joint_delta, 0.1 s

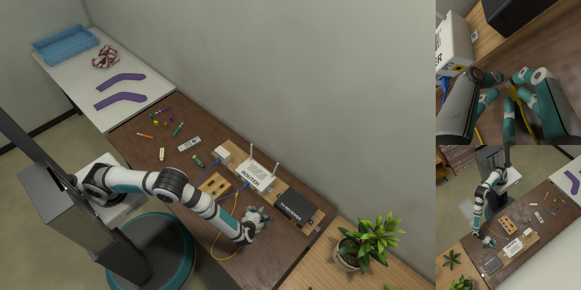R joints 62 63 83 72 50 56, 523 -469 789, 72 20 -66, -67 0 -74, 33, tips 0 -24 147, 23 -7 146, 15 17 146, -15 23 148, -22 -7 147. Torso joints 676. Base. Camera 65 -733 2049, 39 46 -80, 72 -70 -5

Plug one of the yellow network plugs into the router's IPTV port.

R492478556572456387501t500501500i500500500m500504501r502499499l501501500 B500500500
